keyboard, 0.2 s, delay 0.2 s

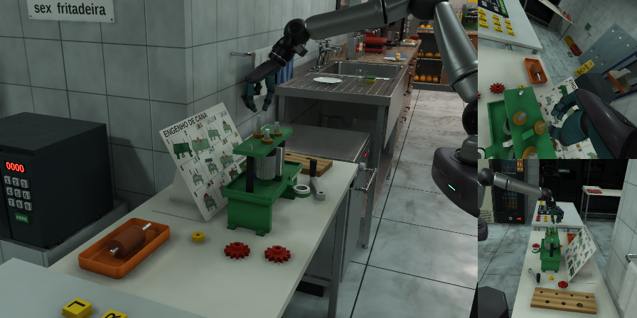R 63 308 1293, 0 100 0, -96 0 -27, 18, tips 15 30 125, 23 63 126, 6 63 125, -10 40 66, -21 40 59. Base. Camera 1380, 0 34 94, 100 -1 0

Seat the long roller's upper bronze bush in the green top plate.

> f19 x1
